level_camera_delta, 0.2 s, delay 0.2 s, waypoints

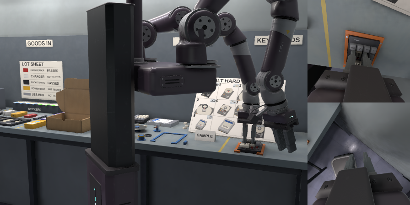R 421 297 997, 31 95 5, 43 -9 -90, 28. L 393 360 1306, -1 100 0, 92 1 -38, 21. Base. Camera 1245, 0 15 99, 100 0 0

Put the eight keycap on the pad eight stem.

R500500500 L500488500500500500499 B501500500
